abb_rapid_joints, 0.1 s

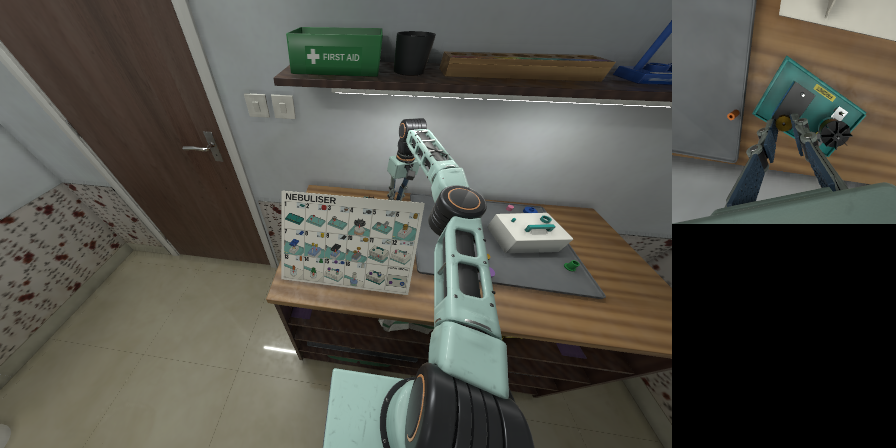R joints 16 85 92 31 -89 95 171, 730 0 99, 0 0 -100, -43 90 0, 25. Torso joints 385. Base. Camera 0 145 682, 69 9 -72, 13 -99 0
MoveAbsJ [15.5,85.4,91.6,31.5,-89.0,94.6,170.6], vmax, fine, tool0;
g_MoveTo 24.8;
Set_torso [384.5];
Set_base [0.0,0.0,0.0];

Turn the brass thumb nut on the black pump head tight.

MoveAbsJ [14.9,85.2,91.5,30.6,-88.8,94.7,170.3], vmax, fine, tool0;
g_MoveTo 38.0;
Set_base [0.0,-0.2,0.0];
